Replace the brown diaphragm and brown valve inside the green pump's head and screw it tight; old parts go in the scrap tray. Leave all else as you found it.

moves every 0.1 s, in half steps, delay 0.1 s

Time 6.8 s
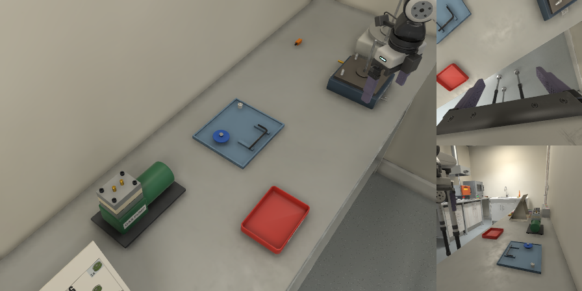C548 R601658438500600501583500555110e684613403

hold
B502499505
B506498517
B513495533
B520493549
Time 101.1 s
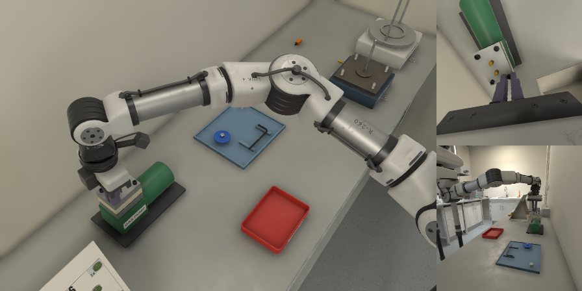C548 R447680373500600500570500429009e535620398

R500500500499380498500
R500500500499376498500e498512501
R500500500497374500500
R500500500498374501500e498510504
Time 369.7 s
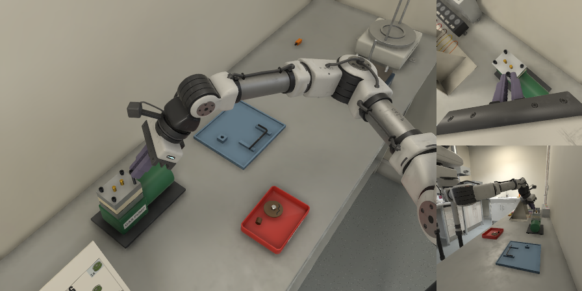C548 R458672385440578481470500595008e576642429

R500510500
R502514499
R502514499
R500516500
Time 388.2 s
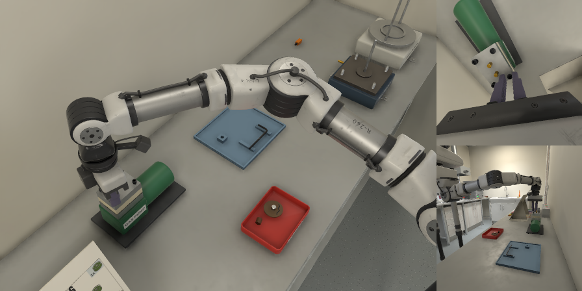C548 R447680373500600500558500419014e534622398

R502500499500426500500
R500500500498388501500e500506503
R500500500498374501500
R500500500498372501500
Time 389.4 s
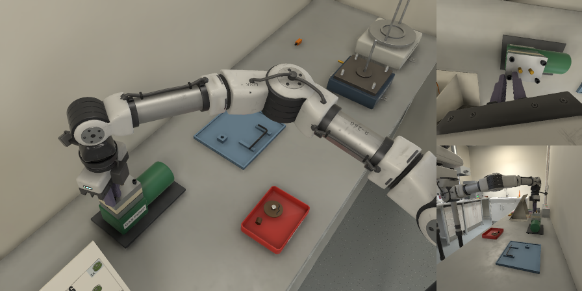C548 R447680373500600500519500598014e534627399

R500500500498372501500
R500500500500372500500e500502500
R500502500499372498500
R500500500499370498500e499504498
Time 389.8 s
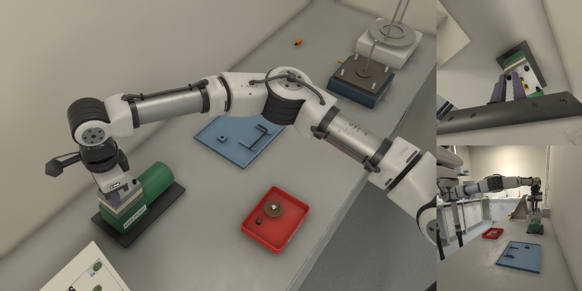C548 R447680373500600500436500577014e534629400

R500500500497370500500
R500498500498372501500e503506503
R500500500498372501500
R500500500500372500500e499500498
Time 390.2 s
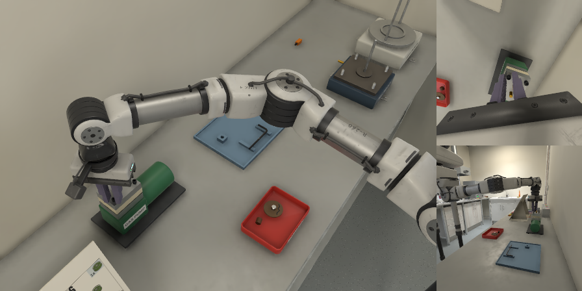C548 R447680373500600500400500498014e533630400

R500502500500370500500
R500500500498370501500e501500502
R500500500497372500500
R500498500500372500500
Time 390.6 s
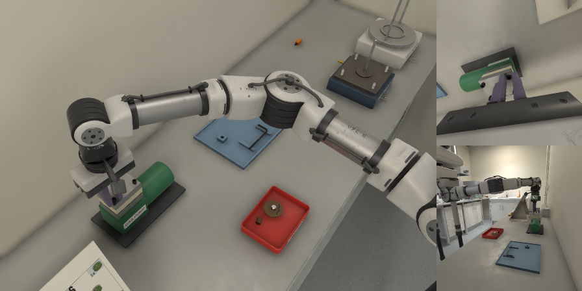C548 R447680374500600500439500421014e533631400

R500500497500372500500e500506500
R500500500500398500500
R500500500497444500500
hold
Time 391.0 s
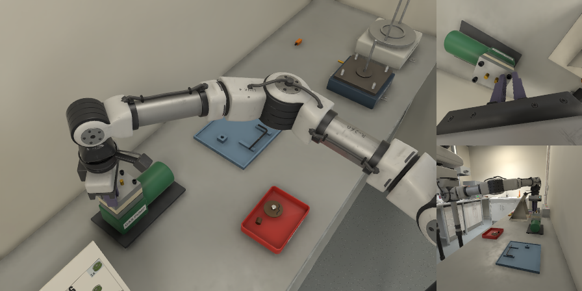C548 R447680373500600500512500401014e533632400

R500502500500498500500
hold
R500500500500502500486
hold
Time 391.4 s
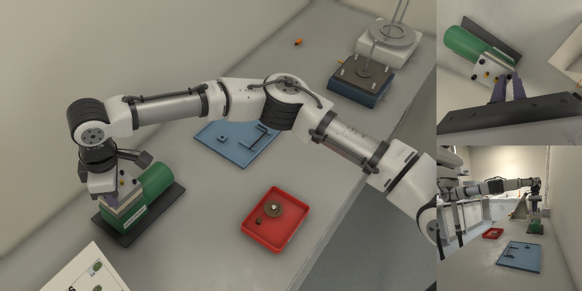C548 R447680373500600500515500401014e533632400

R500500500500500500500
hold
R500500500
hold
R500500500500508500500
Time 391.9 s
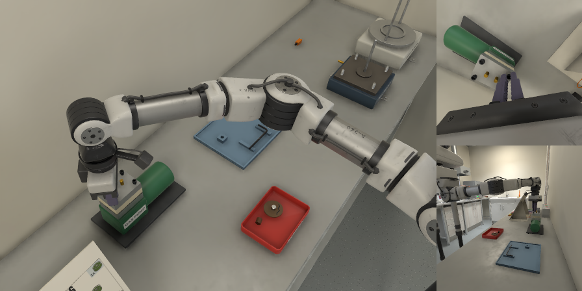C548 R447680373500600500515500401009e533632400

R500500500500550500500e500494500
R500500500502596499500
R500500500502622499500e502490499
R500500500503628500500
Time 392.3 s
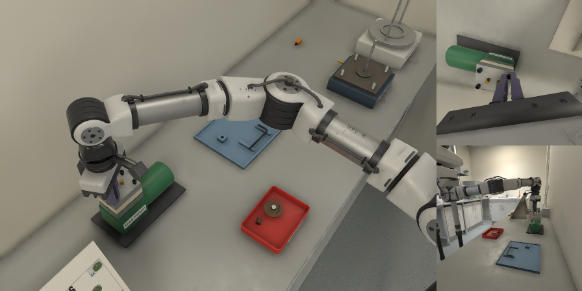C548 R447680374500600500472500404009e533632400

R500500500503628500500
R500500500502630499500e502492499
R499500498500630500500
R499500498503630500500
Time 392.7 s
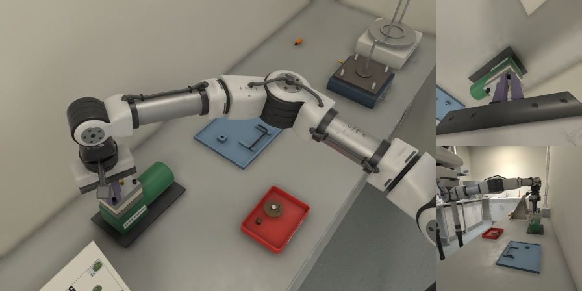C548 R447680374500600500408500462009e533631400

R499500498503628500500e497492497
R499500498500628500500
R499500498501628502500
R499500498501628502500e500494500
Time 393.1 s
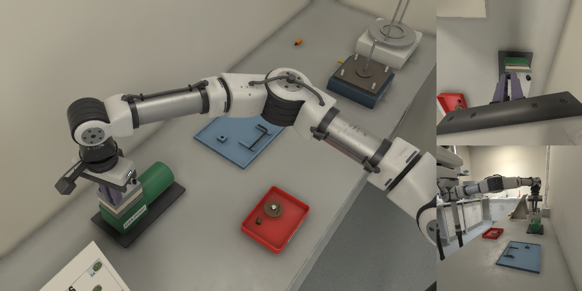C548 R448680374500600500412500548009e534629400

R496500498501628502500
R496500498501630502500e500486497
R496500498501630502500
R497500500501630502500
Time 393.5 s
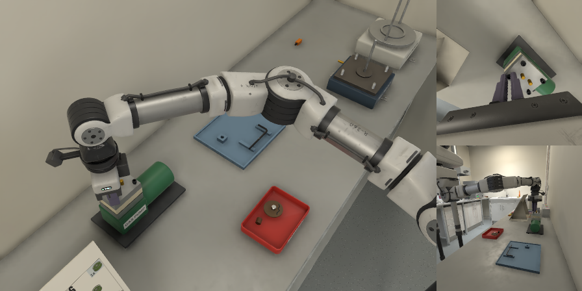C548 R448680373501600500482500598009e534628399

R496500501501628502500e502492499
R496500501501628502500
R496500501503628500500e502484496
R496500501501630502500
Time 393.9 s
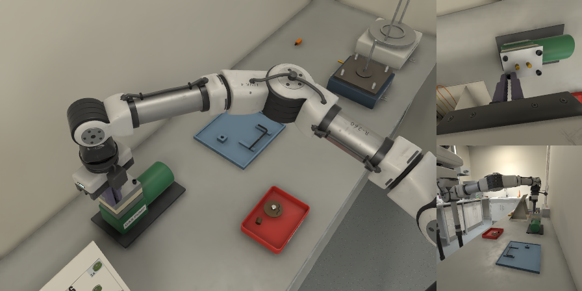C548 R448680373500600500565500576008e534627399

R496500501503630500500
R497500503503630500500e500490497
R497500503503628500500
R497500503501628502500e504484499
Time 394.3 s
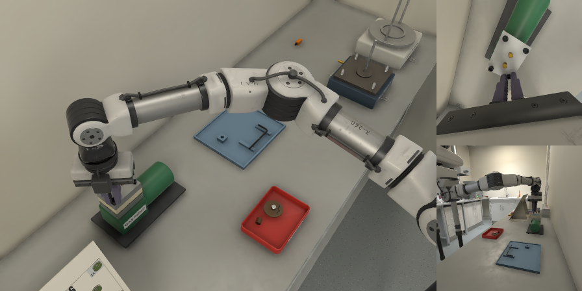C548 R448681373501600500600499496008e534625399

R498500501501630502500
R498500501503622500500
R498500501503580500500e500488497
hold
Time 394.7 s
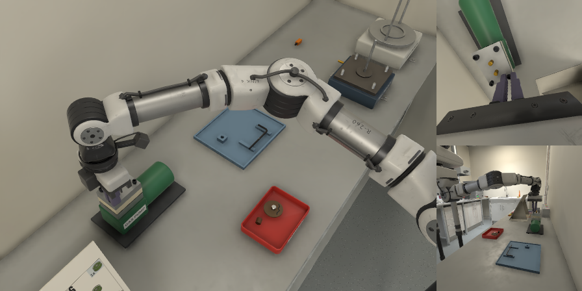C548 R447681373500600499563499422008e534623398

R498500501501506502500
hold
hold
R498500501500500500510
R498500501500500500506
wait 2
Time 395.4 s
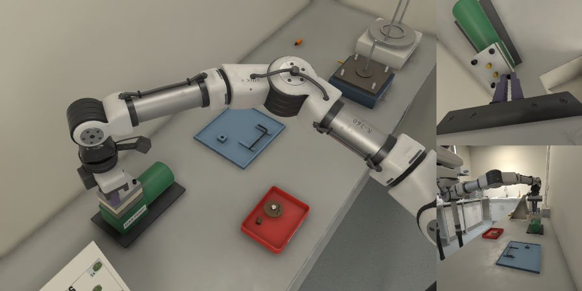C548 R447681373500600499558499418008e534622398

hold
hold
R502498499500472500500
R502500499500426500500
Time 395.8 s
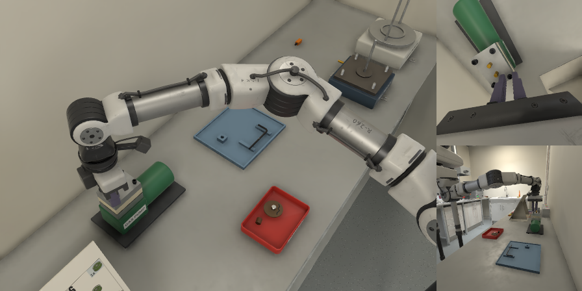C548 R447681373500600500558500418014e534622398

R500500500500388500500e498510501
R501502502500374500500
R500500500497370500500e500512503
R500500500497370500500
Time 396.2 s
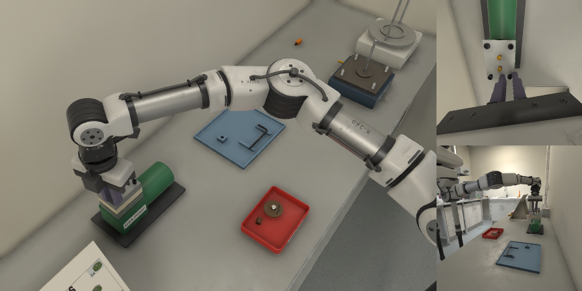C548 R447680373500600500596500470014e534623399

R500500500498372501500e497510503
R500500500500372500500
R500500500500372500500e501508502
R500500500499370498500
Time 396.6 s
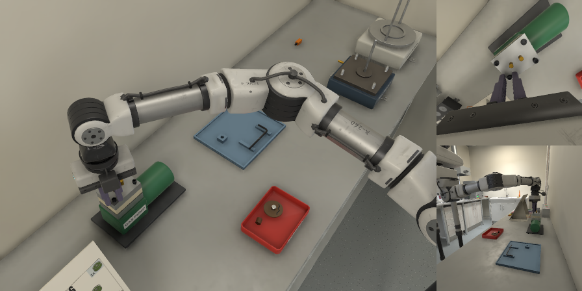C548 R447680374500600500583500556014e534626399

R500500500500370500500e501504502
R500500500497372500500
R500500500497372500500e500502500
R500502500499372498500
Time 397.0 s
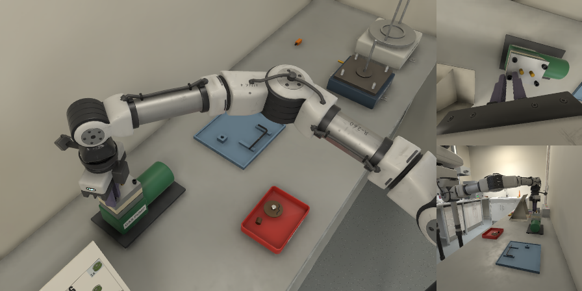C548 R447680373500600500508500600014e534628399

R500500500500370500500
R502500499498370501500e500508503
R500500500498372501500
R500500500500372500500e500502500
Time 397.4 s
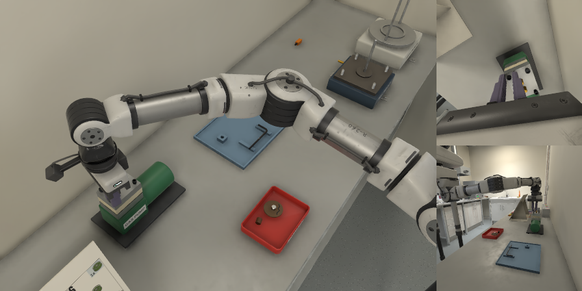C548 R447680373500600500427500569014e534630400

R499500498500370500500
R500500500500370500500e500502500
R500502500497372500500
R500500500497372500500e500502500
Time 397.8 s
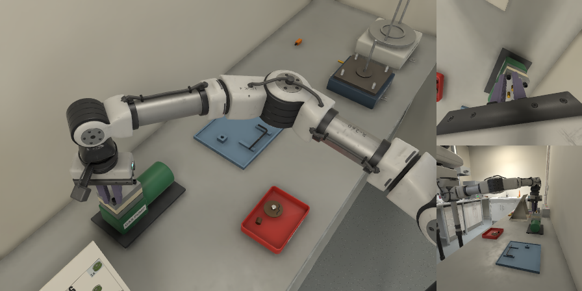C548 R447681373500600500401500486014e533631400

R500500500497372500500
R500498500498370501500e501502502
R500500500498370501500
R500500500500372500500e499500498
